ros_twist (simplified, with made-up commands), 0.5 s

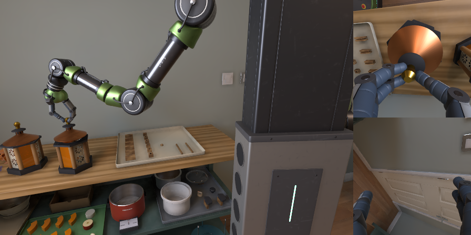R 476 -258 247, 84 -8 -54, 53 -5 84, 126, tips 0 -75 146, 12 74 147, -12 74 147. L 247 806 245, 17 -9 -98, -9 99 -11, 12, tips 0 12 143, 12 -17 146, -12 -17 146. Base. Camera -594 288 487, 96 1 -29, 0 -100 -3

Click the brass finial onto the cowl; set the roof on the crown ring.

right_twist: {linear: {x: 0.000, y: 0.000, z: 0.000}, angular: {x: 0.00, y: 0.00, z: 0.00}}
right_gripper: {position: 0.126}
right_thumb: {thumb_x: 0.000, thumb_y: 0.000, thumb_z: 0.000}
right_index: {index_x: 0.000, index_y: 0.000, index_z: 0.000}
right_middle: {middle_x: 0.000, middle_y: 0.000, middle_z: 0.000}
left_twist: {linear: {x: 0.000, y: -0.001, z: -0.028}, angular: {x: 0.00, y: 0.00, z: 0.00}}
left_gripper: {position: 0.000}
left_thumb: {thumb_x: 0.000, thumb_y: 0.055, thumb_z: 0.035}
left_index: {index_x: 0.000, index_y: -0.053, index_z: 0.027}
left_middle: {middle_x: 0.000, middle_y: -0.051, middle_z: 0.027}
cmd_vel: {linear: {x: 0.000, y: 0.000}, angular: {z: 0.000}}
